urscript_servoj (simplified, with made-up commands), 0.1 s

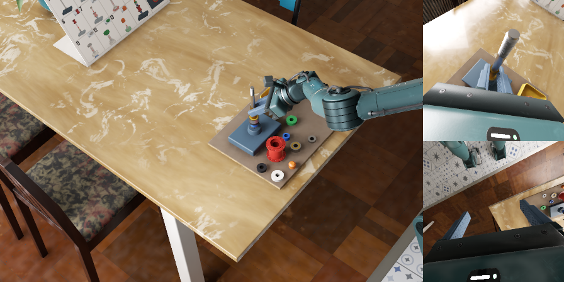R joints 95 7 -77 113 101 -101 108, 285 39 364, 0 0 -100, 0 100 0, 110. L joints 77 59 -113 87 21 -54 -73, 566 476 131, 61 47 -64, 61 -79 0, 17. Torso joints 465. Camera -449 1240 1573, 54 -32 -78, -60 -79 -9
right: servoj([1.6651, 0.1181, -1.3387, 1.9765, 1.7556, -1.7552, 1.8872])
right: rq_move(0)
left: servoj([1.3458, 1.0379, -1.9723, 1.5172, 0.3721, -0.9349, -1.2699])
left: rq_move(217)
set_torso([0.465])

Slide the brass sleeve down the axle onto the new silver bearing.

left: servoj([1.3426, 1.0365, -1.9727, 1.5160, 0.3680, -0.9346, -1.2652])
left: rq_move(124)
